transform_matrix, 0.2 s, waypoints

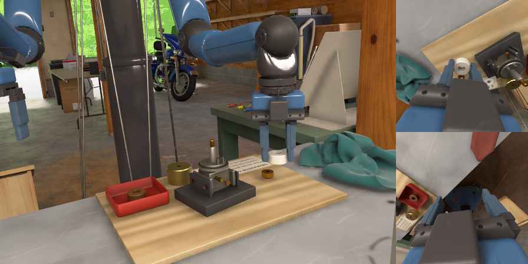R 545 -59 181, 0 0 -100, 0 -100 0, 94. L 479 476 104, 0 0 -100, -3 -100 0, 38. Base. Camera 1142 410 334, -96 -13 -26, -11 99 -6
right matrix: 1.000 0.000 -0.001 0.545 0.000 -1.000 -0.001 -0.059 -0.001 0.001 -1.000 0.181; gripper: 0.094
left matrix: 0.999 -0.033 0.000 0.479 -0.033 -0.999 0.001 0.476 0.000 -0.001 -1.000 0.104; gripper: 0.038
base: 0.000 0.000 0.000

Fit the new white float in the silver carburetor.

right matrix: 1.000 0.000 0.000 0.545 0.000 -1.000 0.000 -0.059 0.000 0.000 -1.000 0.181
left matrix: 0.939 -0.344 0.000 0.479 -0.344 -0.939 -0.002 0.459 0.001 0.002 -1.000 0.115; gripper: 0.033
